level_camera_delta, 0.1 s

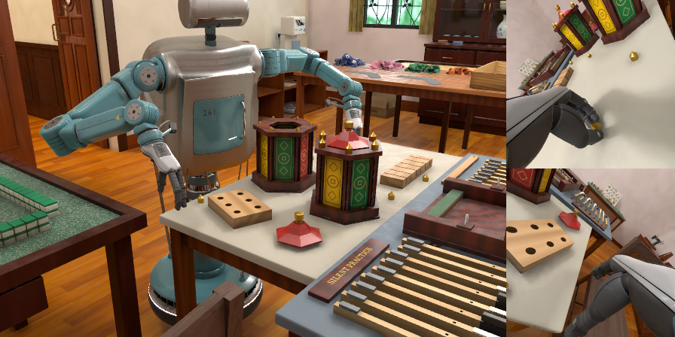R -214 475 1103, 0 100 0, 58 0 -81, 96, tips 15 -12 123, 21 106 124, 4 106 125. L 358 528 1666, 0 100 0, -10 0 99, 14, tips 15 -30 125, 23 -60 125, 6 -57 126. Base. Camera 544, 0 34 94, 100 1 0

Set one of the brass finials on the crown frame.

L500495500500500500499t499501500i500505500m500500499
